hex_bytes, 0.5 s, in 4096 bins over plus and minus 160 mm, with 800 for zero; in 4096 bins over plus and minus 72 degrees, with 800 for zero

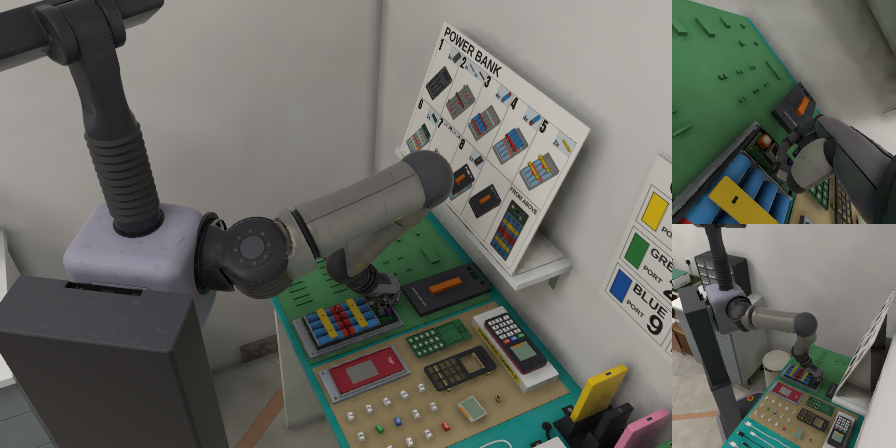R 98 1024 871, 0 100 1, 92 -1 40, 0, tips 14 34 89, 17 42 90, 5 37 56, -9 35 49. Base. Camera 1052, 0 67 74, 100 0 0

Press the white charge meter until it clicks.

803807812801807800FF57F97EA81380081A8088018117E68008027F1800800800
